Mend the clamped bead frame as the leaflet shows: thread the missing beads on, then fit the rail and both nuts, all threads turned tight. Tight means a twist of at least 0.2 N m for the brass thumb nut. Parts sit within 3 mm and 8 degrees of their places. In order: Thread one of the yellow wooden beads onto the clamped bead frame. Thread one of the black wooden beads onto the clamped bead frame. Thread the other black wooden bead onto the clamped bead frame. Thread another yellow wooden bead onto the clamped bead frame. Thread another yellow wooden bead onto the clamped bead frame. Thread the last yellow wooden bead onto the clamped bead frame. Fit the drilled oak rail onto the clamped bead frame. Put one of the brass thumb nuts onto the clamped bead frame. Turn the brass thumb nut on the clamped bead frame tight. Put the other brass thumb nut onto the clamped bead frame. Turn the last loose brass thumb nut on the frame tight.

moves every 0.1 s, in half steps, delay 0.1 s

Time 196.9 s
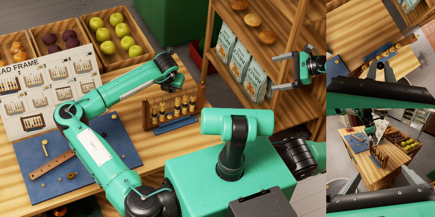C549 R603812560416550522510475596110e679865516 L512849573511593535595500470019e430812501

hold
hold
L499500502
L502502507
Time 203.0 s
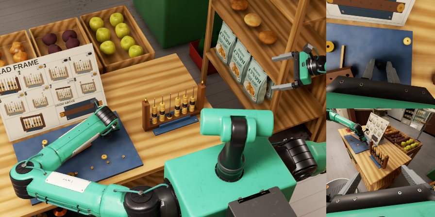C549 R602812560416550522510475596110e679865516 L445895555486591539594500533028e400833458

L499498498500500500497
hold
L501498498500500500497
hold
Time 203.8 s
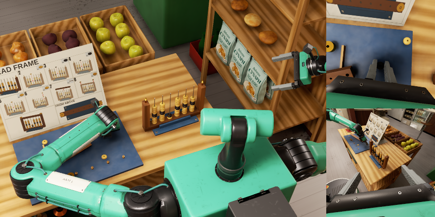C549 R602812560416550522510475596110e679865516 L445895555486591538594500533019e400833458

hold
hold
L501482498
L502462501
L509436511500504500500
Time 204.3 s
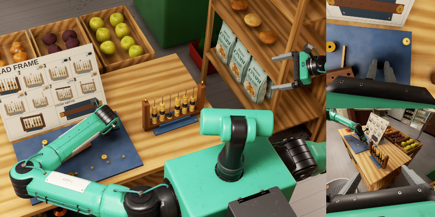C549 R602812560416550522510475596110e679865516 L445892555486591538594500533019e399831458

L518416522500506500500
L525406533500510500500e510458536
L530404539500512500500
L534404540500512500500
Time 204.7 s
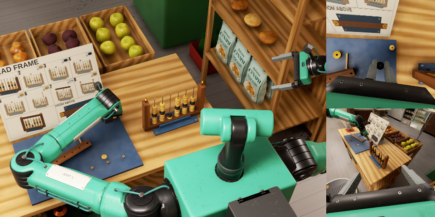C549 R602812560416550522510475596110e679865515 L450872562489591539596500526019e401823465

L538406539500512500500
L547410537502514501500
L561416533502518501500
L576432525500522500500
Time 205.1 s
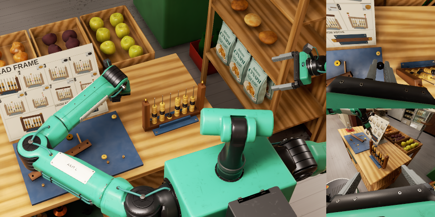C549 R602812560416550522510475596110e679865516 L461853570494591540599500515019e407815476

L590446521500526500500
L599466512500528500500e540478552
L608482504500528500500
L609494498502528499500
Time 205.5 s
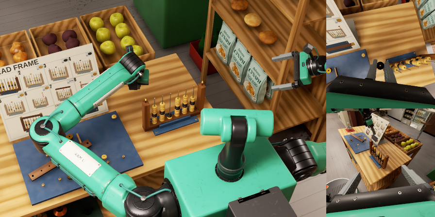C549 R603812560416550522510475596110e679865516 L483845574502591540600501495019e416810488

L609502494502528499500
L605506492500528500500
L599506493500526500500
L569514494501518498500
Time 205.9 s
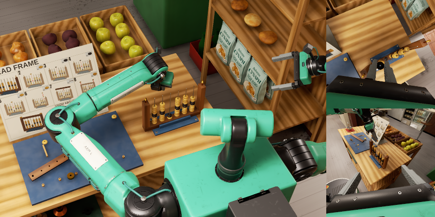C549 R603812560416550522510475596110e679865516 L506846573510591540597501474019e426811498

L535520496501510498500
L509514497
hold
hold
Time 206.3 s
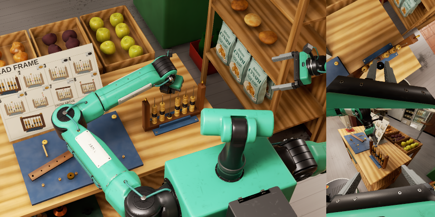C549 R602812560416550522510475596110e679865516 L511849573512591539595500470019e428813500

hold
L501500504
L503502509
L503502511
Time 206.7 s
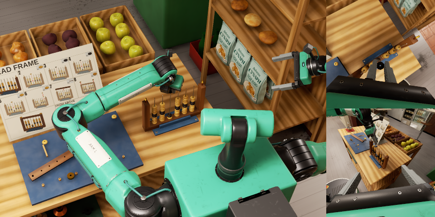C549 R603812560416550522510475596110e679865516 L512849574512591539595500470019e429813500

L503502511
L500508506
L500512500
L499514498
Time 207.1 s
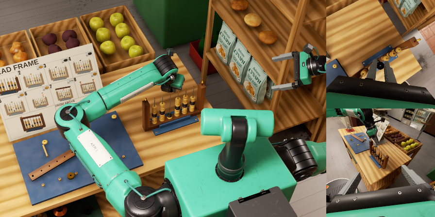C549 R603812560416550522510475596110e679865516 L512851576512591539595500470019e430814501

L499514498
L499520498
L499526498
L499530496
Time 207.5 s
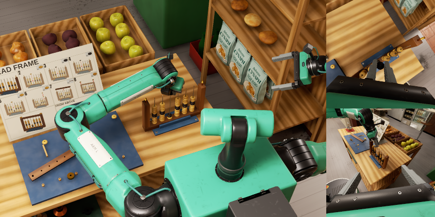C549 R603812560416550522510475596110e679865516 L512856576512591539595500470019e430817501

L499528496
L499514498
L499502498
hold
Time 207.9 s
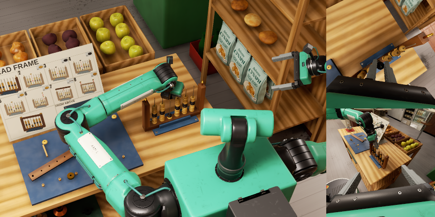C549 R603812560416550522510475596110e679865516 L512860576512591539595500470019e430819501

hold
L499498498500500500508
hold
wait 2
L499490498
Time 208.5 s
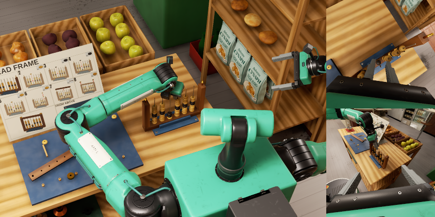C549 R603812560416550522510475596110e679865516 L512860576512591539595500470027e430819501

L499474498
L498450493
L494428486500498500500
L485426462500492500504e485452487
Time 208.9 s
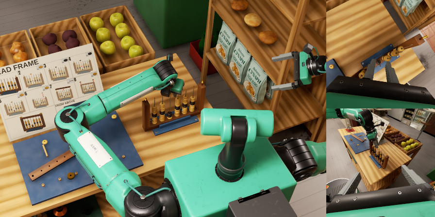C549 R603812560416550522510475596110e679865516 L512853575512591539595500470027e430814501

L473440431500484500500e467458471
L459464410498478499503e456476459
L447486406498476501500e448490451
L436506415498476501500
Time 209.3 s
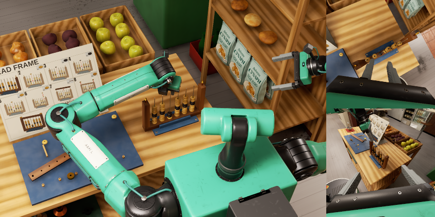C549 R603812560416550522510475596110e679865515 L505842560507591540598500483034e420807492

L426528427498474499500
L419544437496474499500
L416554447496476499500
L418560454498478501500
